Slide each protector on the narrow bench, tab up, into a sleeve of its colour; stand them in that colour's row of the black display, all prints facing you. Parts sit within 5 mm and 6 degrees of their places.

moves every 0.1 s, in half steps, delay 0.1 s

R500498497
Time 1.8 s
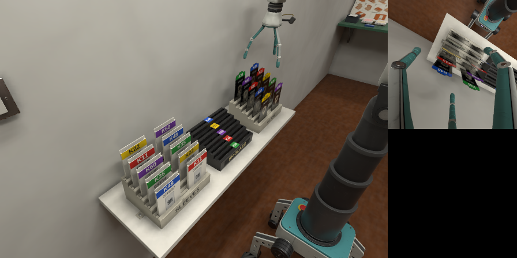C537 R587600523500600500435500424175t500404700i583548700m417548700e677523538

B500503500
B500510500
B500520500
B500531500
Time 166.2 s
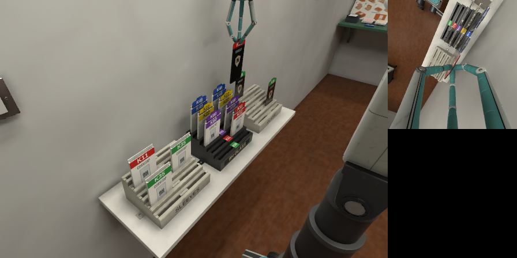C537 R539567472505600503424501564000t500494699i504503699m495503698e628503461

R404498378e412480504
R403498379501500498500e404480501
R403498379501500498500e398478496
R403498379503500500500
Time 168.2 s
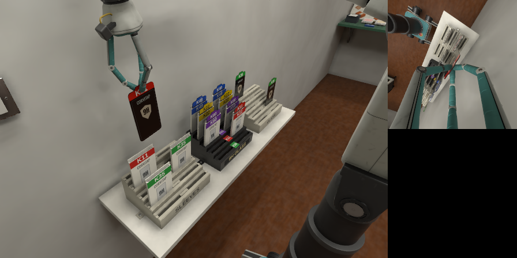C537 R462571381508599508424501565000t500494699i504503699m495503698e538495421

R468534456
R484524478
hold
hold
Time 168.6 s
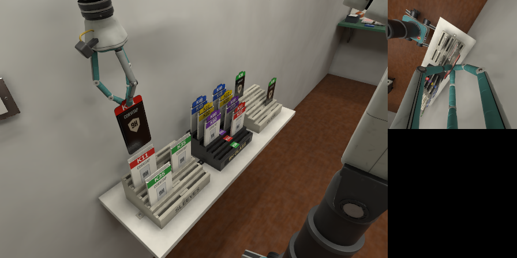C537 R459575377507599508424500565000t500494699i504503699m495503698e534499417

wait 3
Rt501515494m510490495
R501500498
hold
hold
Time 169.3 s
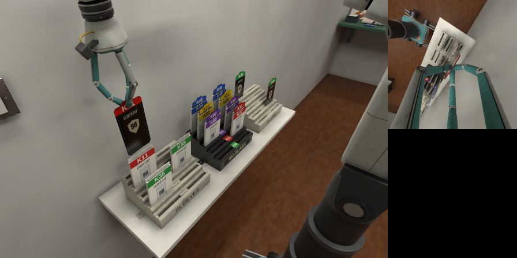C537 R459575377507599508424500564000t500494699i504503699m494503698e534499417

R502500497
R502504494498498496500
R502508494
R502510494499496494500
R501510496e494500491
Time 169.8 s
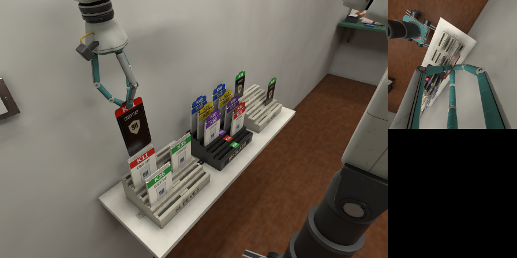C537 R459576377508599507423502564000t500494699i504503699m494503698e533500416

R500508497e495504494
R496508499e496504495
R493508502
R493510502
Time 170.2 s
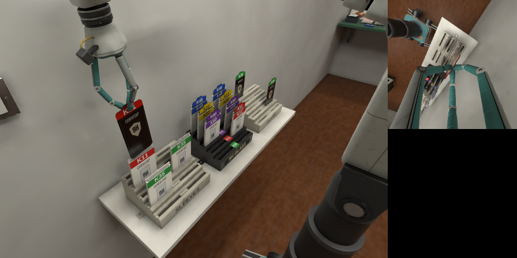C537 R459578377510599508422503563000t500494699i504503699m494503698e533500415

R494510501
R497510498t501515494i489487494m509489495
R496510495
R496510492
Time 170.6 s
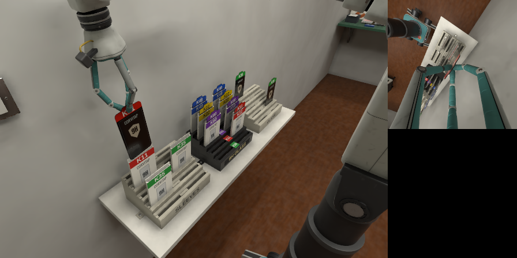C537 R458580377510599508422503563000t500494699i504503699m494503698e532501415

R496510492
R497510490
R499510492
hold
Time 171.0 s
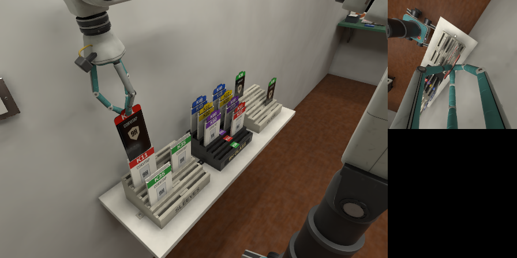C537 R457582377510599508422503563000t500494699i504503699m494503698e532503414

R501504496
hold
hold
hold
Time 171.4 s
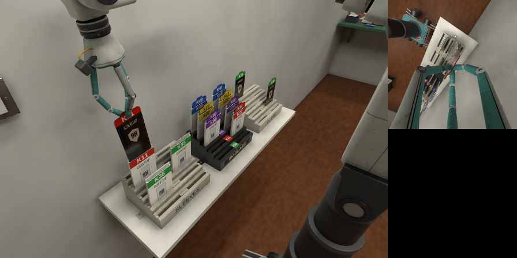C537 R457583376510599508422503563000t500494699i504503699m494503698e531503414

R508510506495500504500
R518526513490500507500
R523548522487500510500t501515493i489486493m508490495
R525566524486500512500t501515493
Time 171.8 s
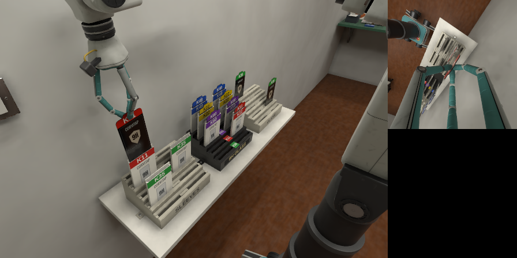C537 R459588378506600503422503563000t500493699i504503699m494503698e535505420

R518590516t501516494e525550544
R512610507e509560522
R506620499e499560504
R501616496
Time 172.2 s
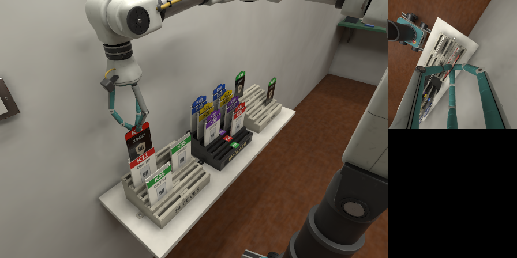C537 R461602380503600500422503563000t500493699i504503699m494503698e537514425

R501594496
R500568497t501512496i492490496m506493497
R501540498t500504499i497497499m502498499
R500520497t500499500i501500500m499500500
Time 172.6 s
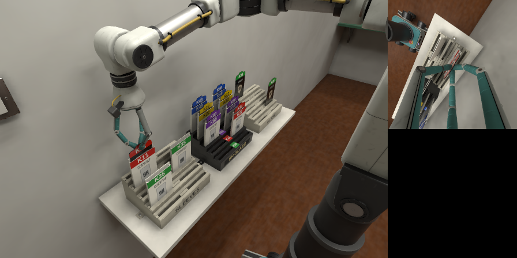C537 R461616380503600500422503563000t500493699i504503699m494503698e537521424

Ri501500500m499500500
Rt500499500i502501500m498501500
Rt500498500i502501500m498501500
R501500498t500495500i507503500m494503500
Rt500492500i509504500m493504501
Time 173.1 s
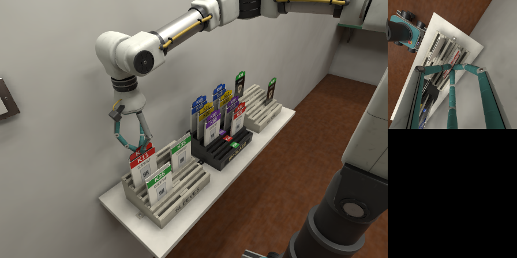C537 R461617380503600499422503563006t500489700i506505699m491505699e537522424

Rt500495500m495503501
hold
R501498498500502503500
R500502500501504506500
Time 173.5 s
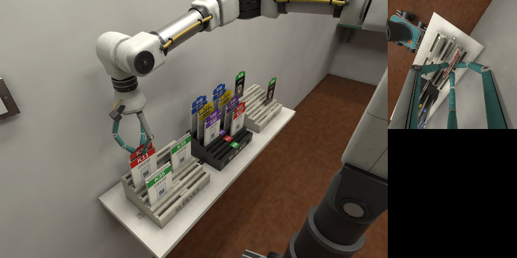C537 R461617380503600499422503563021t500483700i515509699m486508699e537522424

R500514500501504506500
R500526500
R502534497
R502534497t500503500i498499500m502499500
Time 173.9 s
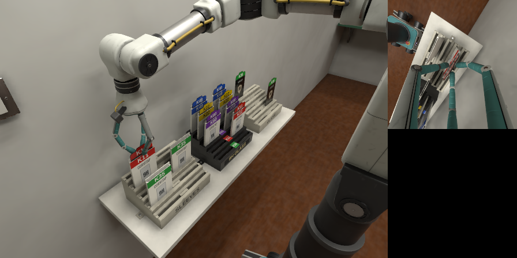C537 R461620381500600500423501564021t500483700i515509699m486508699e538524425

R504526495t500505500i496498500m504498500
R501514496t500505500m504498500
Rt500505500i496498500m504498500
Rt500505500i496498500m504497500
